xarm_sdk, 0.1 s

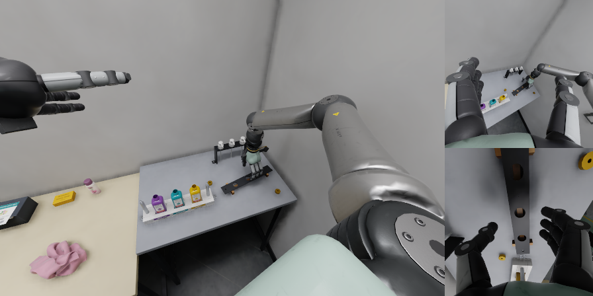R 553 -472 941, -1 0 -100, -100 3 1, 76, tips 0 -47 145, 23 46 146, 0 46 147, -23 46 147. L 514 3 1493, 57 -75 -33, -68 -66 32, 126, tips 0 76 145, 23 -74 147, 0 -74 147, -23 -74 147. Base. Camera 128 -45 1614, 64 -39 -66, -52 -86 0
right.set_servo_cartesian([553.2, -471.9, 941.2, 179.5, -0.1, -91.6])
right.set_gripper_position(511)
right.move_thumb(0.0, -47.5, 145.1)
right.move_index(23.0, 45.5, 146.4)
right.move_middle(0.0, 46.1, 146.9)
right.move_ring(-23.0, 45.5, 146.6)
left.set_servo_cartesian([513.9, 3.2, 1493.1, 135.1, -62.6, -4.4])
left.set_gripper_position(850)
left.move_thumb(0.0, 75.8, 144.9)
left.move_index(23.0, -74.1, 146.5)
left.move_middle(0.0, -74.1, 146.5)
left.move_ring(-23.0, -74.1, 146.5)
base.move(0.0, 0.0, 0.0)

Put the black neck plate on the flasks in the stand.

right.set_servo_cartesian([552.6, -471.5, 936.0, 179.5, -0.1, -91.6])
right.set_gripper_position(508)
right.move_thumb(0.0, -46.2, 145.1)
right.move_index(23.0, 43.7, 146.4)
right.move_middle(0.0, 44.8, 146.9)
right.move_ring(-23.0, 44.2, 146.6)
left.set_servo_cartesian([514.1, 3.1, 1493.1, 135.0, -62.6, -4.3])
